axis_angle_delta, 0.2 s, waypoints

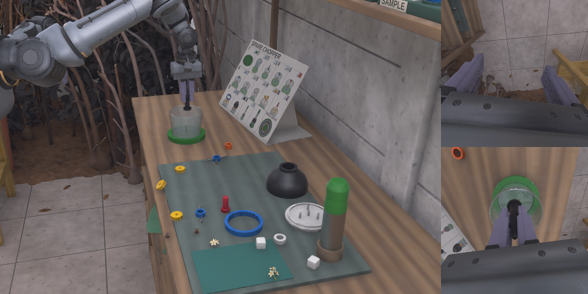R 435 -560 161, -1 0 -100, -36 93 0, 15. L 666 -11 140, 0 0 -100, 0 100 0, 94. Base. Camera -1049 -714 716, 89 2 -45, 3 -100 0

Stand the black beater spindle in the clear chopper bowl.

right position: 2.6 0.8 -1.4; rotation: 0.10 -0.97 0.20 0.3; gripper: 1.0
left position: 0.0 0.0 0.0; rotation: -0.99 0.13 -0.05 0.1
base: 0.0 0.0 0.0
